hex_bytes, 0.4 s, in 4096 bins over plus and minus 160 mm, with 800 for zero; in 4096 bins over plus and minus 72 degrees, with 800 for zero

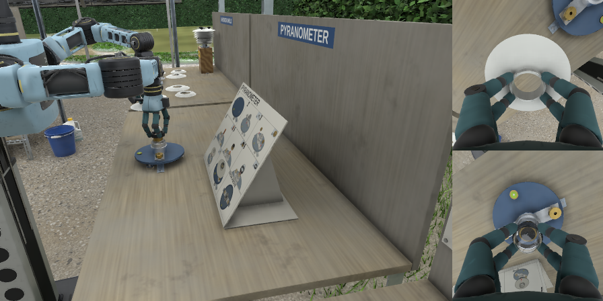R -252 392 1060, -1 100 -1, 24 1 97, 29, tips 19 -22 130, 19 23 130, -19 23 130, -19 -23 130. L -319 332 1275, 0 100 0, -55 0 -84, 40, tips 20 28 130, 19 -28 131, -19 -28 131, -19 28 131. Base. Camera 498, -1 41 91, 100 3 0

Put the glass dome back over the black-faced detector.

7FE800899800800800E04800800800800800800800800800800800800800800800800800800C69800800800800800800800800800800800800800800800
